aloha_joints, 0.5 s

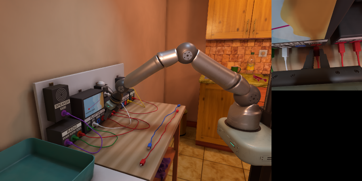R joints -3 51 -12 75 0 27 20, 773 -87 40, 46 -18 -87, -38 -93 0, 14. Torso joints 503. Base. Camera 569 856 454, 3 -96 -26, -100 -3 -1
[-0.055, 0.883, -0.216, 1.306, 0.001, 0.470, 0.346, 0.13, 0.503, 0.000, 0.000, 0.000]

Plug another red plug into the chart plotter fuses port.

[-0.046, 0.918, -0.219, 1.249, 0.000, 0.475, 0.345, 0.00, 0.503, 0.000, 0.000, 0.000]
